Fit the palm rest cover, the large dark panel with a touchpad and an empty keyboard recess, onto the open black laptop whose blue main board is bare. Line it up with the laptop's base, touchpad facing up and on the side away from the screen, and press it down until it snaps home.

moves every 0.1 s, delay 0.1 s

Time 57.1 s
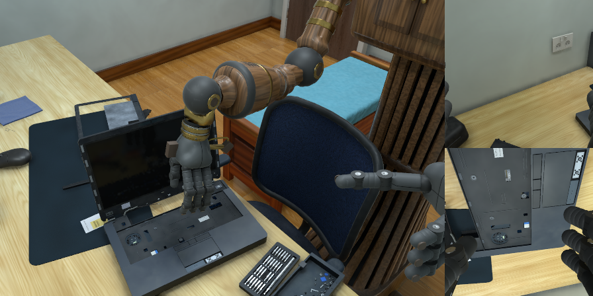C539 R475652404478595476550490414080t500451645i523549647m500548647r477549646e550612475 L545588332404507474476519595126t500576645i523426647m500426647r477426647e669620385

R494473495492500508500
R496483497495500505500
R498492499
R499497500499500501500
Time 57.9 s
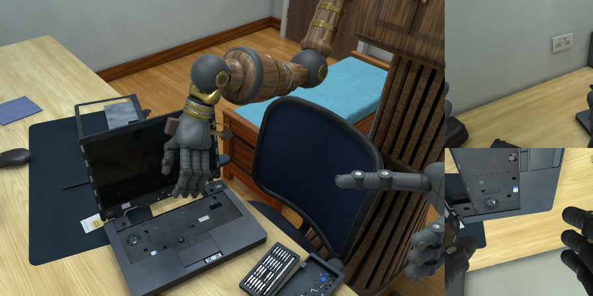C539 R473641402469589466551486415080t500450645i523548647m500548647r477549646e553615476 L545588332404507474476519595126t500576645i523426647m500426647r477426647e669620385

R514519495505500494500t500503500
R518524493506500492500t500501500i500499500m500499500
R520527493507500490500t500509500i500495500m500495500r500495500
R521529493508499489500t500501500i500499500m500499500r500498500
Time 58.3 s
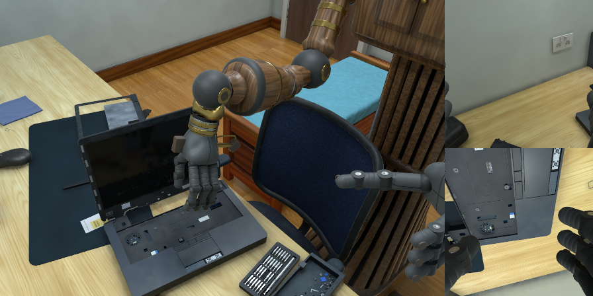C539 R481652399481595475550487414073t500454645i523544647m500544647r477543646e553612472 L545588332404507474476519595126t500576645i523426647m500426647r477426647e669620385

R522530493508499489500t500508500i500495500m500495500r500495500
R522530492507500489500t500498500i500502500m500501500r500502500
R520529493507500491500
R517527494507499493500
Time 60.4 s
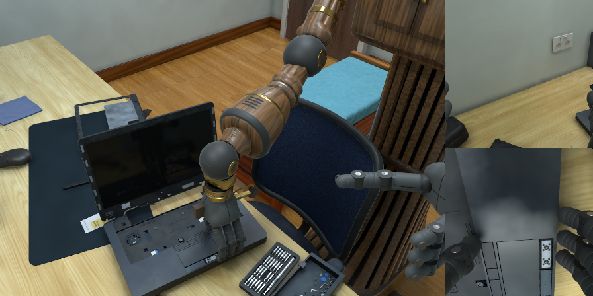C539 R496680393500600498549498413071t500455645i523543647m500544647r477543646e545598460 L545588332404507474476519595126t500576645i523426647m500426647r477426647e669620385

R500503500
R500503500
R501505501
R500500500
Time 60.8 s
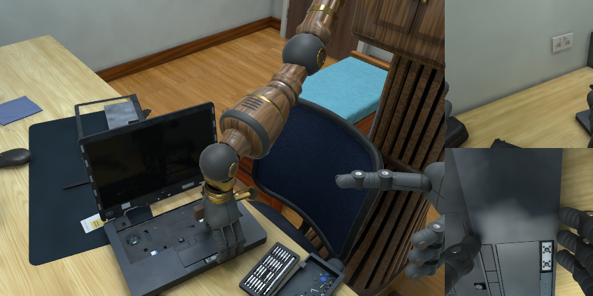C539 R495681393499600498549499413071t500455645i523543647m500544647r477543646e545597460 L545588332404507474476519595126t500576645i523426647m500426647r477426647e669620385

hold
hold
hold
R501500501
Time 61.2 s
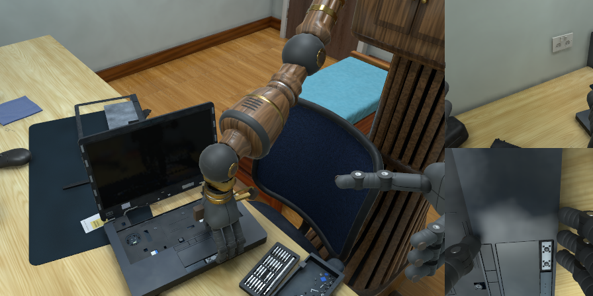C539 R495681393499600498549499413072t500454645i523543647m500544647r477543646e545597460 L545588332404507474476519595126t500576645i523426647m500426647r477426647e669620385

hold
Rt500505500i500496500m500496500r500495500
Rt500512500i500488500m500488500r500488500
Rt500512500m500488500r500488500
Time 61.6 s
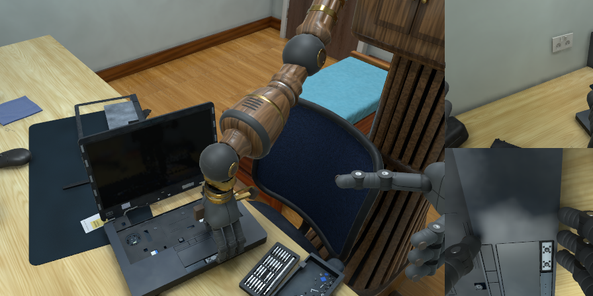C539 R495681393499600498549499413071t500455645i523543647m500543647r477543646e545598460 L545588332404507474476519595126t500576645i523426647m500426647r477426647e669620385

Rt500512500i500489500m500489500r500490500
Rt500501500i500499500m500499500r500501500
Rt500512498i500495499m500495499r500495499
Rt500524495i500489498m500489498r500489498
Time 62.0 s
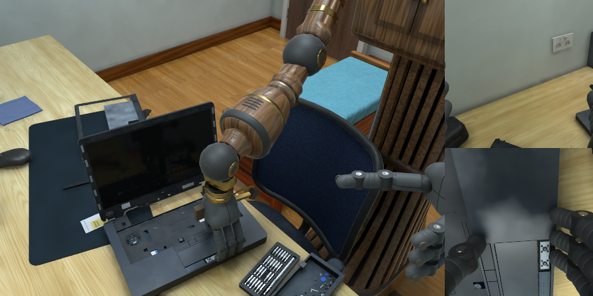C539 R496681393500600498549498413060t500459645i523537647m500537647r477537647e545598460 L545588332404507474476519595126t500576645i523426647m500426647r477426647e669620385

Rt500533491i500483497m500483497r500483497
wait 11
R500500501
hold
R500499501
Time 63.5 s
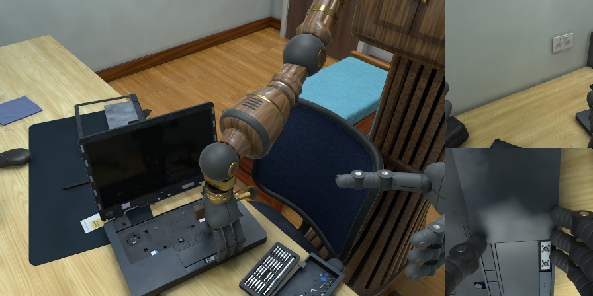C539 R496681393500600498549498413060t500460645i523537647m500537647r477537647e545598460 L545588332404507474476519595126t500576645i523426647m500426647r477426647e669620385

R500498501
hold
R500497501
R500496501
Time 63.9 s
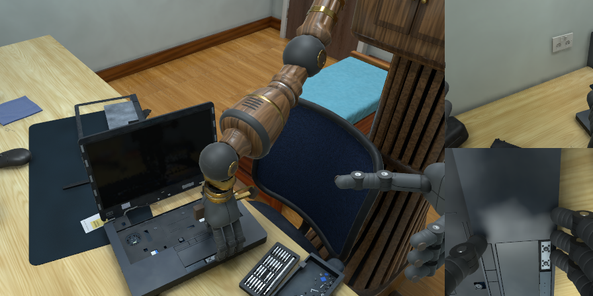C539 R496681393500600498549498413060t500460645i523537647m500537647r477537647e546599461 L545588332404507474476519595126t500576645i523426647m500426647r477426647e669620385

hold
hold
R501499501500500500500
hold
hold
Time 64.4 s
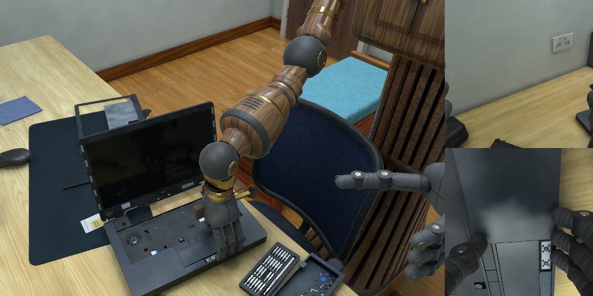C539 R496681394500600497549498413060t500460645i523538647m500538647r477538647e546599461 L545588332404507474476519595126t500576645i523426647m500426647r477426647e669620385

hold
R500499500
hold
hold
hold
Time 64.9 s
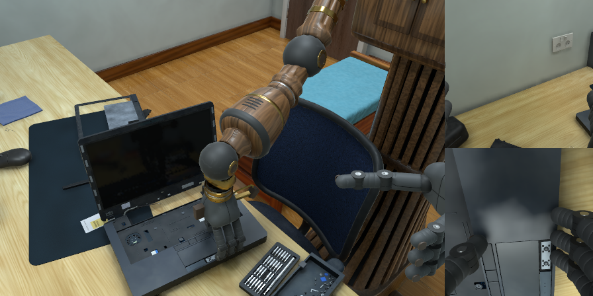C539 R496681394500600498549498413060t500461645i523538647m500538647r477538647e546599461 L545588332404507474476519595126t500576645i523426647m500426647r477426647e669620385

Rt500531491m500483497r500483497
Rt500521495i500490498m500490498r500490498
Rt500503500i500502500m500502500r500502500
Rt500491500i500509500m500509500r500509500
Rt500489500i500511500m500511500r500511500
R501500500t500488500
Rt500494500i500504500m500504500r500504500
hold
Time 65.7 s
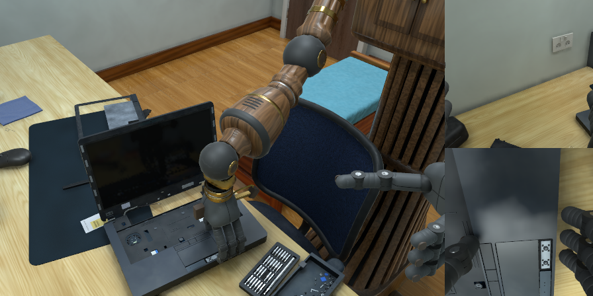C539 R496681394500600498549498413079t500451645i523548647m500548647r477548647e546599461 L545588332404507474476519595126t500576645i523426647m500426647r477426647e669620385

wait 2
R500497500
R500489500
R498481501499501500500
R494475504495501501500
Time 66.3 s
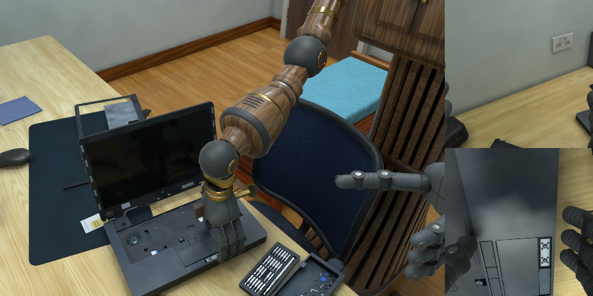C539 R496678393500600498549498413080t500451645i523548647m500548647r477548647e546600461 L545588332404507474476519595126t500576645i523426647m500426647r477426647e669620385

R489471507491500502500
R486466510488500503500
R483461512485500503500
R482459513484500503500
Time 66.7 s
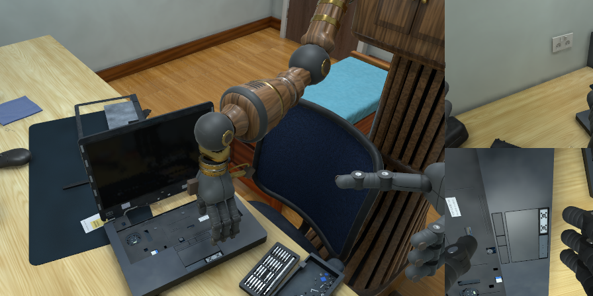C539 R490663396496598482549486414080t500451645i523548647m500548647r477548647e552610471 L545588332404507474476519595126t500576645i523426647m500426647r477426647e669620385

R481459512483500503500
R482463511485500503500
R484467510487500502500
R489475507490500502500
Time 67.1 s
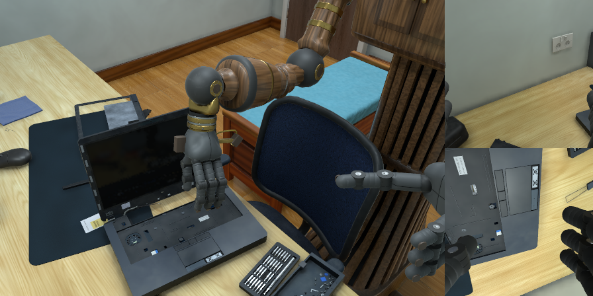C539 R482646401491591459550469419080t500450645i523548647m500548647r477548647e549616480 L545588332404507474476519595126t500576645i523426647m500426647r477426647e669620385

R493484504493499501500
R496492502496499500500
hold
R500499500
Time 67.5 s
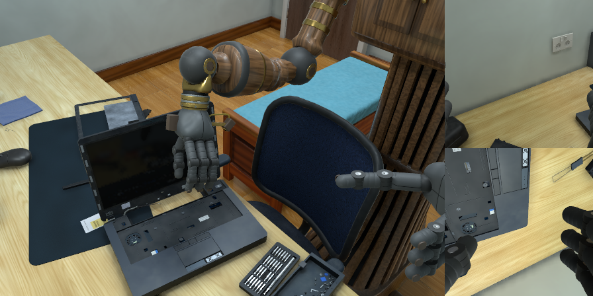C539 R479640403491587451551462423080t500450645i523548647m500548647r477548647e547616484 L545588332404507474476519595126t500576645i523426647m500426647r477426647e669620385

hold
hold
hold
hold
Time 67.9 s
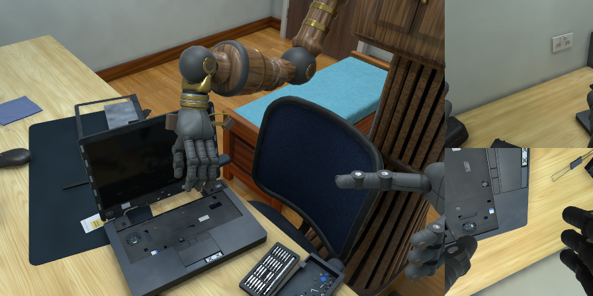C539 R479640403491587451551462423080t500450645i523548647m500548647r477548647e547616483 L545588332404507474476519595126t500576645i523426647m500426647r477426647e669620385

hold
hold
hold
hold
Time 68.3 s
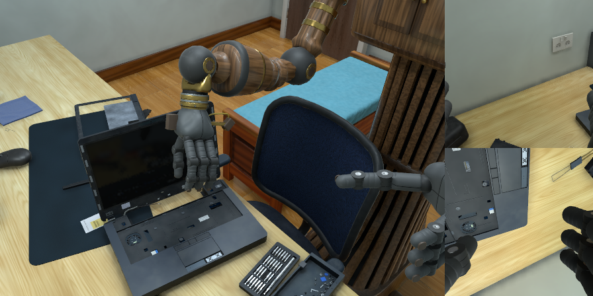C539 R479640403491587451551462423080t500450645i523548647m500548647r477548647e547616483 L545588332404507474476519595126t500576645i523426647m500426647r477426647e669620385

done
